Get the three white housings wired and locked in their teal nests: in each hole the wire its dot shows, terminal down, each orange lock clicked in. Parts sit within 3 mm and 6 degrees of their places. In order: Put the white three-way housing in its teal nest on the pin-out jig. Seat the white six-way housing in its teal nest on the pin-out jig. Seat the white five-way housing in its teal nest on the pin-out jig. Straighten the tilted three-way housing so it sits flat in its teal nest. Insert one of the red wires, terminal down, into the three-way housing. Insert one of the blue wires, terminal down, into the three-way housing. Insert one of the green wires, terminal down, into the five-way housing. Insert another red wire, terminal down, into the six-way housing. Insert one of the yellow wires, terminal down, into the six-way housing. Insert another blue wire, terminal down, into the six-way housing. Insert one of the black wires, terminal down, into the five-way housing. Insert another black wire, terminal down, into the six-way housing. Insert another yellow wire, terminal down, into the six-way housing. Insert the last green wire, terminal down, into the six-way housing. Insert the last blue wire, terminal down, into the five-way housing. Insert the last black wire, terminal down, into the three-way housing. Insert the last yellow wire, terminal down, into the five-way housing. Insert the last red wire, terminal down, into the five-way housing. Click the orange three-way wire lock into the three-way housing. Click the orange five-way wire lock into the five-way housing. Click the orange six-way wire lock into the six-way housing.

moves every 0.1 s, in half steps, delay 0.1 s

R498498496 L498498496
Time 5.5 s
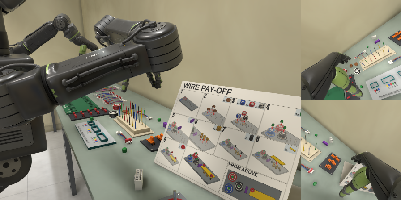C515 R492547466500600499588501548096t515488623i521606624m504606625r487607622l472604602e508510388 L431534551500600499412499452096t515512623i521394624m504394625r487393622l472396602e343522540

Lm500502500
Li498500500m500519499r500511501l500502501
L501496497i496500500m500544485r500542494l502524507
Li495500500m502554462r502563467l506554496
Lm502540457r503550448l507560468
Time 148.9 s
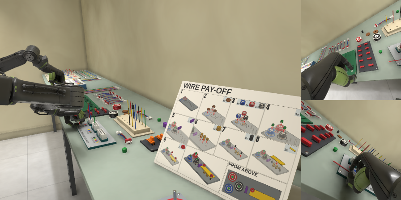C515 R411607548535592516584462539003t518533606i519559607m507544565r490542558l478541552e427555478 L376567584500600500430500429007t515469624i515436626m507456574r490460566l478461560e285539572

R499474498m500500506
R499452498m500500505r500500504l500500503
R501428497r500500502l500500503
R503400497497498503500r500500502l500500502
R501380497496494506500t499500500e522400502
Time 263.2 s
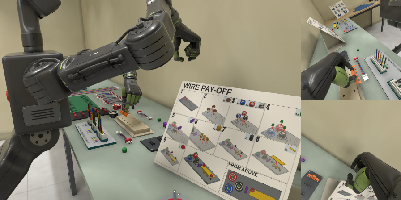C515 R533529476500600500591501542007t517531607i518562608m507544574r490540566l479539560e503508395 L465581525473595486457501590007t515471624i516441626m507455563r490457556l478458550e405531597

L435504542
L444510532
L449516519501500502500
L457520505
L456528492
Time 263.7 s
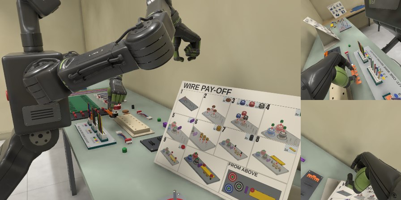C515 R533529476500600499591501542007t517531607i518562608m507544574r490540566l479539560e503508395 L449584535472595486457501590007t515471624i516441626m507455563r490457556l478458550e388533600

L456534483e472504501
L460526482
L467514483
L481506490
L494500496t503483495
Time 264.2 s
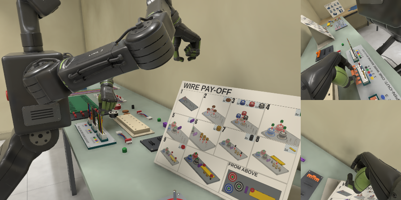C515 R533529476500600499591501542007t517531607i518562608m507544574r490540566l479539560e503508395 L439591531472595486457501590007t515471624i516441626m507455563r490457556l478458550e381534600

hold
hold
hold
hold
L499500498
hold
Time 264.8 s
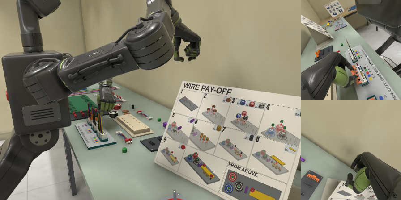C515 R533529476500600499591501542007t517531607i518562608m507544574r490540566l479539560e503508395 L439591531472595486457501590007t516471624i516441626m507455563r490457556l478458550e382534600

hold
L499498498
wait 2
L494498496498502501500
L491498493494502502500
L489498494
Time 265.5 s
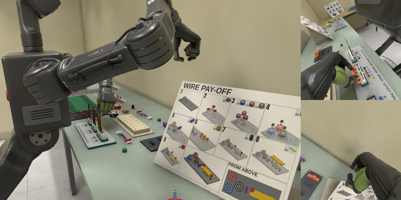C515 R533529476500600499591501542007t517531607i518562608m507544574r490540566l479539560e503508395 L438591530471594484458502591007t516471624i516441626m507455563r490457556l478458550e381535600

L490500496
L490500496
L491500495
L494500496
L497502497
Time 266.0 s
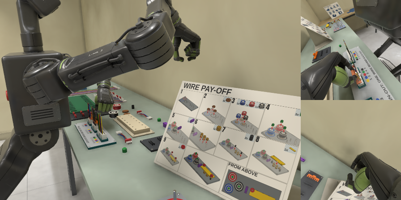C515 R533529476500600499591501542007t517531607i518562608m507544574r490540566l479539560e503508395 L436591529471594484458502591007t516471624i516441626m507455563r490457556l478458550e380535600

L499508498
L499510498
L497506499
hold
hold
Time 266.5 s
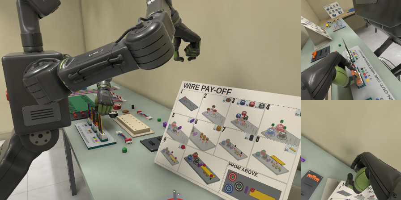C515 R533529476500600499591501542007t517531607i518562608m507544574r490540566l479539560e503508395 L436593529471594484458503591008t516471624i516442626m507455563r490457556l478458550e380535599

hold
hold
hold
L500508500
L500518500
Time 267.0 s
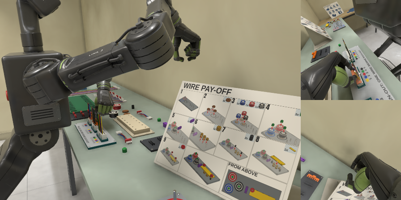C515 R533529476500600499591501542007t517531607i518562608m507544574r490540566l479539560e503508395 L436594529471594484458502591007t516471624i516442626m507455563r490457556l478458550e380536599

L499522498
L497528499
Lt499483495i502517493
hold
L496516500
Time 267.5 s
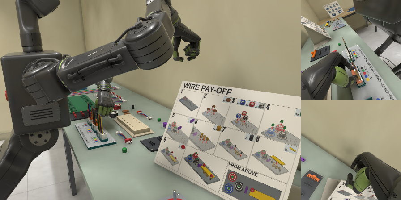C515 R533529476500600500591500542007t517531607i518562608m507544574r490540566l479539560e503508395 L437595529471594484458502591008t518472624i516443625m507455563r490457556l478458550e381536600

L496508500
L496502500498500501500
L497496499
hold
hold
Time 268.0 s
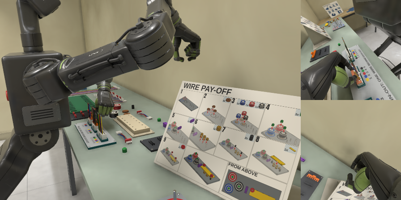C515 R534529476500600499591501542007t517531607i518562608m507544574r490540566l479539560e503508395 L436595529470594484458502591008t516472624i516442625m507455563r490457556l478458550e381536599

hold
hold
hold
hold
hold
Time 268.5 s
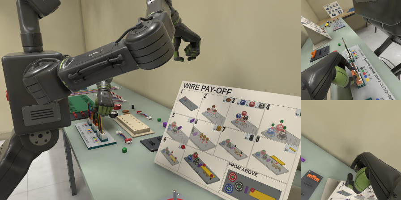C515 R533529476500600499591501542007t517531607i518562608m507544574r490540566l479539560e503508395 L436595529470594484458502591008t516472624i516442625m507455563r490457556l478458550e381536599

hold
Lt501491498i502508497
L497496499t500501500i500501500
Lt500502500i500498500
Lt500504500i499496500
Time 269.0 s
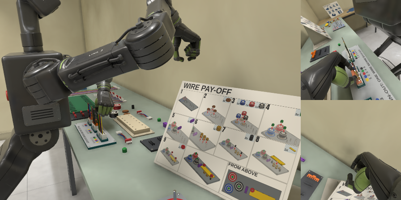C515 R533529476500600499591501542007t517531607i518562608m507544574r490540566l479539560e503508395 L436594529470594484458502591011t516474624i516441626m507455563r490457556l478458550e380536599

Lt500510500i499486500m500500502r500501502l500501501
L500496500t499510500i499485500m500503504r500503503l501502505
L503490501t499504500i500490500m500501507r500502506l500501504
L504480500m499500506r500501504l501502504
L504470498m499499506l501501504
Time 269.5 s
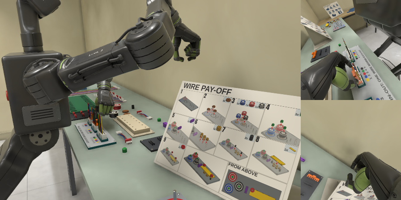C515 R533529476500600499591501542007t517531607i518562608m507544574r490540566l479539560e503508395 L437592530470594484458502591026t515482624i515426626m507457569r490460561l478460555e381535600

L506464498m500500504r500500502l501501504
L520470490m500500502r500500502e525484503
L540478482m500500502r500500502e550486501
L569486472r500500502l500500501
L591492463r500500502
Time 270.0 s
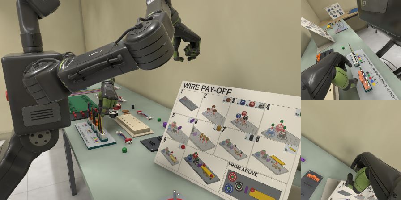C515 R533529476500600499591500542007t517531607i518562608m507544574r490540566l479539560e503508395 L446586526470594484458502591025t515481624i515426626m506457574r490460564l479461559e392533599

L605496455502500499500r500500502
L610496453
L610496451501498497500e611500459
L610498451e605500451
L610498453e601504441
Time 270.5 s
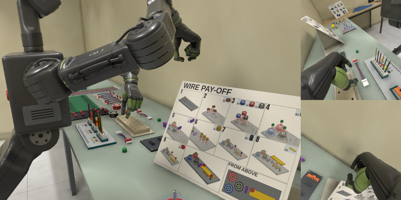C515 R534529476500600499591500542007t517531607i518562608m507544574r490540566l479539560e503508395 L476585513470594485458501591025t515481624i515426626m506457574r490460566l479461559e423533589

L613500454501500497500e598506432
L611500455e592506424
L607500456e582504419
L596502461501498497500e569506420
L582504469503498497500
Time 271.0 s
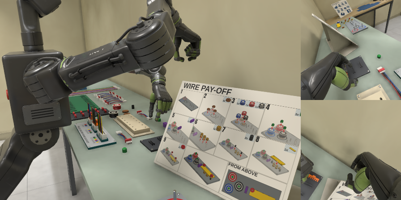C515 R534529476499600499591501542007t517531607i518562608m507544574r490540566l479539560e503508395 L507586500471594485457501591025t515481624i515426626m506457574r490460566l479461559e448535568

L566506475
L553514481
L536520488
L521524494
L510528498
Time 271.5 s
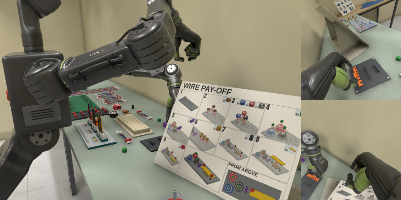C515 R534529476500600500591501542007t517531607i518562608m507544574r490540566l479539560e503508395 L520591495472595486457500590025t515481624i515426626m506457574r490460566l479461559e457539553

L500528500
L496516502
hold
hold
hold
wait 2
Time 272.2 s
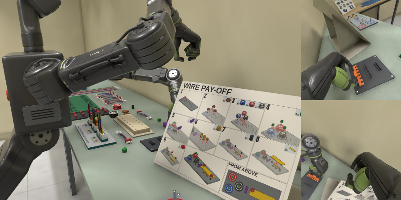C515 R534529476500600500591501542007t517531607i518562608m507544574r490540566l479539560e503508395 L521595495472595486457501590025t515481624i515426626m506457574r490460566l479461559e457541552

L496496502
hold
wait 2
L494508500t500495500i500506500
L491516499
L493520499i500506499
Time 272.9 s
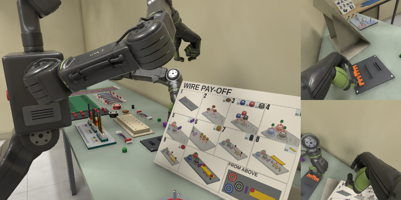C515 R534529476500600500591501542007t517531607i518562608m507544574r490540566l479539560e503508395 L520596495472595486457501590021t515479624i515428626m506457574r490460566l479461559e456542552

L493518499t500497500i500506499
L495512498t500497500i500505500
L496506502t500497500
L498502501t500496500i500504500
Lt499496500i500505500
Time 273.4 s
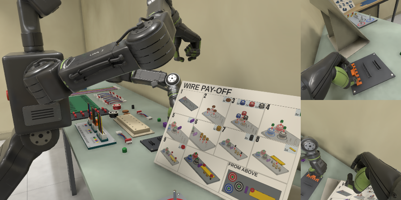C515 R534529476500600500591501542007t517531607i518562608m507544574r490540566l479539560e503508395 L520600494472595486457501590013t516474624i516436626m506457574r490460566l479461559e456544552

Lt499496500i500505500
Lt499496500i500505500
Lt501496499i501504498
Lt501490497i502510496m500500497r500500498l500499498
Lt502484495i503515494r500500497l501500497
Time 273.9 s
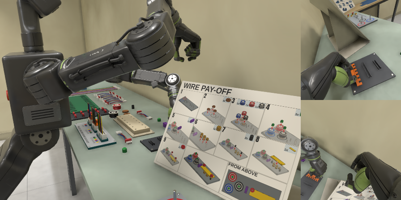C515 R534529476500600500591501542007t517531607i518562608m507544574r490540566l479539560e503508395 L520600494472595486457501590008t515471624i516440625m506457574r490460566l479461559e456544552

Lt501483495i502515495m500500497r500500497l501500497
L496492502i502516494m500500497r500500497l501499497
L496470502m500500497r500500497l501500498e502480504
L494448502t502484495m500500497r500500497l500500498e505466507
L488440503m500500497r500500497l500500498
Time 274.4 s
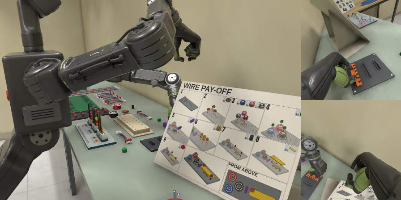C515 R534529476500600500591501542007t517531607i518562608m507544574r490540566l479539560e503508395 L520596494472595486457501590007t515470624i516440625m506456569r490460561l479460555e456540553

L482444503
L474452506m500500497r500499497l500499498
L467460509
L460470512m500500497
L453478513m500499498r499499499l500499499
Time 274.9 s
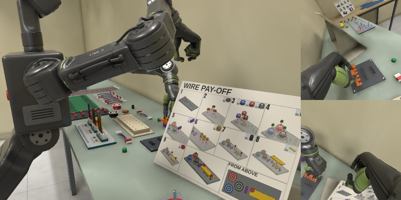C515 R534529476500600500591501542007t517531607i518562608m507544574r490540566l479539560e503508395 L513583496472595486457500590007t515470624i516440625m506456565r491459557l479459552e452534562

L442486517e469486547
L427492521e457486559
L404496528m500499499r500498499e440494570
L386498533e426494573
L378498535e417492571
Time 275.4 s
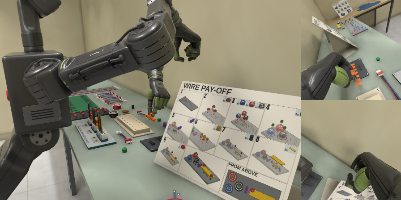C515 R534529476499600500591501542007t517531607i518562608m507544574r490540566l479539560e503508395 L493581502472595486457500590007t515470624i516440625m506455563r490457556l478459551e436530580

L384498532e416492560
L398502524501502502500
L415508515
L432514508
L442520500
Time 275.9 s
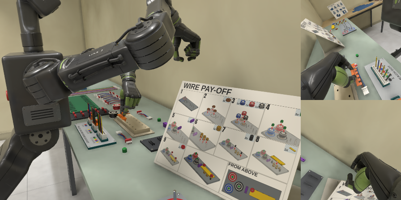C515 R533529476500600500591501542007t517531607i518562608m507544574r490540566l479539560e503508395 L466582509472595487457500590007t515470624i516440625m506454563r490457556l478459551e417530593

L448528489
L451534481e485508506
L458528481
L465518484
L478508489
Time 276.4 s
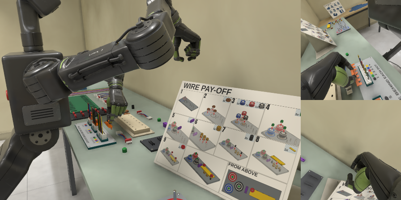C515 R534529476500600500591501542007t517531607i518562608m507544574r490540566l479539560e503508395 L452590506472595487458500591007t515470624i516440625m506454563r490457556l478459551e412532595

hold
hold
hold
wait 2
L500500500
hold
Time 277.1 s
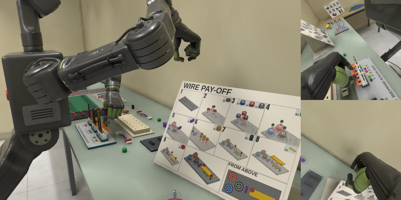C515 R534529476500600499591501542007t517531607i518562608m507544574r490540566l479539560e503508395 L451591505471595487458500591007t515470624i516440625m506454563r490457556l478459551e412533595

hold
L499498498
hold
L497498499
L492500497500498500500t503484495
L486502497498496501500
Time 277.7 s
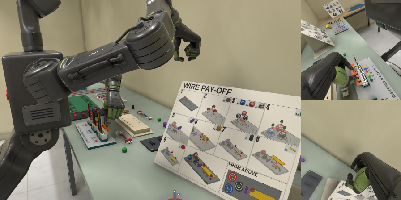C515 R534529476500600500591501542007t517531607i518562608m507544574r490540566l479539560e503508395 L451591505471595487457500591007t515470624i516440625m506454563r490457556l478459551e412533595

L485500495
L488500496500498500500
L490500496
L491500495
L495502498
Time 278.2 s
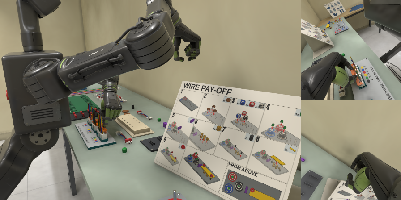C515 R533529476500600500591501542007t517531607i518562608m507544574r490540566l479539560e503508395 L448591504471595485456500590007t516470624i516440625m506454563r490457556l478459551e411533595

L497504499
L498506501
L497510499
hold
hold
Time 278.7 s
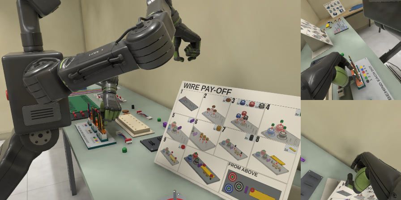C515 R534529476500600500591501542007t517531607i518562608m507544574r490540566l479539560e503508395 L448593504471595486456500590007t516469624i516440625m506454563r490457556l478459551e411534595

L498500501
hold
hold
L498510501
L498520501
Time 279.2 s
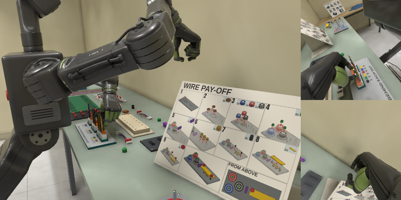C515 R534529476500600500591501542007t517531607i518562608m507544574r490540566l479539560e503508395 L448593504471595486456500590007t516469624i516440625m506454563r490457556l478459551e411534595

L497524499
L496530500
L496530500e504508498
L496528500
L496518500
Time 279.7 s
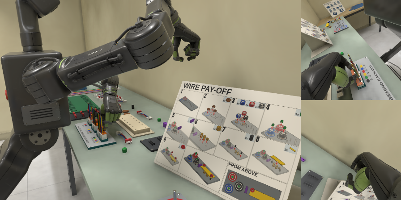C515 R533529476500600500591500542007t517531607i518562608m507544574r490540566l479539560e503508395 L448595504472595486456500590008t517470623i516441624m506455563r490457556l478459551e412534595

L494510500
L494504500
L496498502
hold
hold
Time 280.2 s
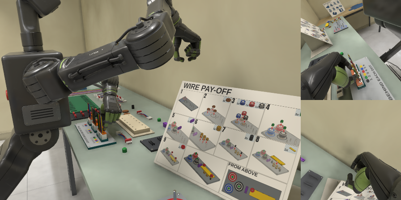C515 R534529476500600499591501542007t517531607i518562608m507544574r490540566l479539560e503508395 L448595504471595486456500590008t516470624i516441625m506455563r490457556l478459551e412534595

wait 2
L497498499t500492498i501508498
Lt500499500i500501500
Lt500502500i500498500
Lt501504500i500496500
Lt500510500i500488500m500500502r500501502l500501502
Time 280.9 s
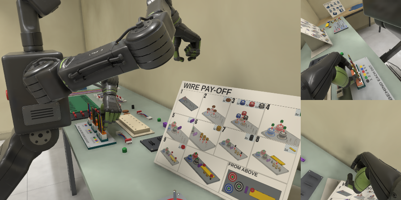C515 R534529476500600499591501542007t517531607i518562608m507544574r490540566l479539560e503508395 L448595504471595485456500590011t516472624i516439625m506455563r490457556l478459551e412534595

L498496501t500522500i500475500m500502507r500503503l500501504
L501488502t499523500i500474500m500500506r500501505l500501503
L505478502t499516500i500482500m500500506r500501503l501501505
L510456504m500501505l501501504
L516436508m500501504r500501505l501501504
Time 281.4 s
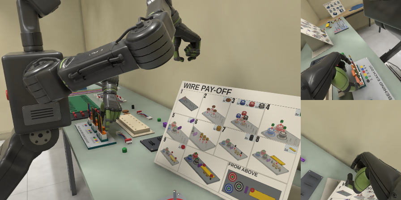C515 R534529476500600499591501542007t517531607i518562608m507544574r490540566l479539560e503508395 L449591504471595486456500590050t515497624i515409625m506455570r490459561l478460556e411532595

L521428513m500501503l500500502
L522430517499500498500r500500504e496466500
L522434523501500493500
L523440530506500489500
L523446536507500486500
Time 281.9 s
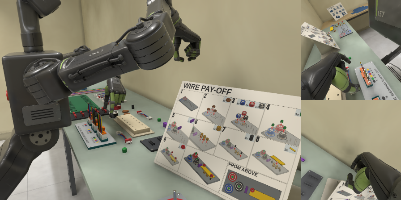C515 R534529476500600499591501542007t517531607i518562608m507544574r490540566l479539560e503508395 L455573509475596487456501590051t515498624i515408626m506457574r490460566l478461559e409524595

L524452542507500486500
L524456549507500486500
L524458553509500485500
L520468544506500489500
L515478531
